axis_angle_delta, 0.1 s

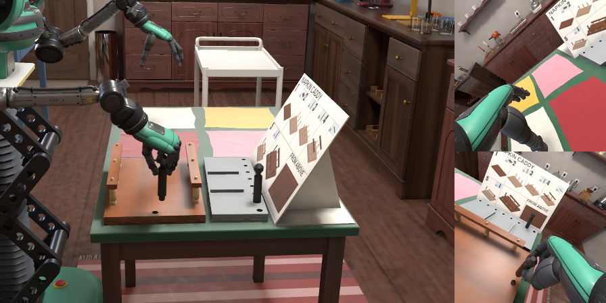R 409 -396 888, 1 21 -98, 100 0 0, 6, tips 16 32 124, 15 60 125, 7 45 63, -11 43 55, -22 42 50. L 417 262 992, 0 0 -100, -100 0 0, 96, tips 15 12 123, 21 -106 124, 4 -106 125, -13 -107 122, -28 -104 102. Base. Camera 385 -1682 1406, 12 93 -34, 99 -12 3

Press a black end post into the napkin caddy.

right position: -1.5 -0.1 -0.5; rotation: 0.13 0.97 0.19 0.3; gripper: 0.0; thumb: 0.1 1.1 -0.3; index: 0.2 -1.1 -0.3; middle: 0.0 0.0 0.0; ring: 0.0 0.0 0.0; little: 0.1 0.0 0.0
left position: 0.0 0.0 0.0
base: 0.0 0.0 0.0
